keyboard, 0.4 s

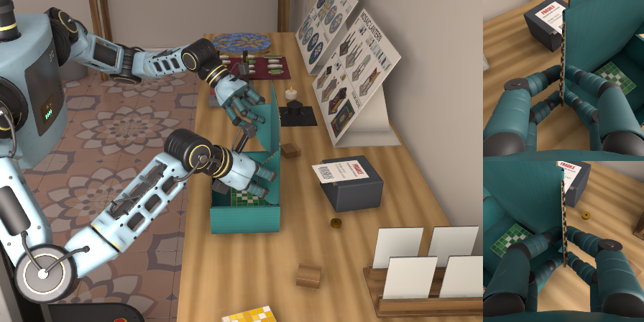R 45 620 909, 64 61 47, 60 -2 -80, 0, tips 19 -6 130, 19 6 131, -19 7 131, -19 -6 130. L 37 618 1164, 66 62 -43, -56 3 -83, 0, tips 19 6 130, 19 -6 130, -19 -7 131, -19 6 130. Base. Camera 766, 0 53 85, 100 1 0

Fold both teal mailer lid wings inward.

R> a8 f2 w9 i1 e16 l2 L> a7 f1 s10 k1 q16 l2
